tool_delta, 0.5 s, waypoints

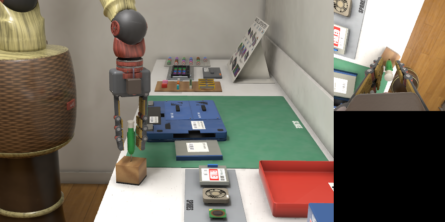R -93 410 1140, -2 100 -3, -95 -2 -31, 37. Base. Camera 511, 0 28 96, 100 1 0

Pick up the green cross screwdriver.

R500500500500500500463
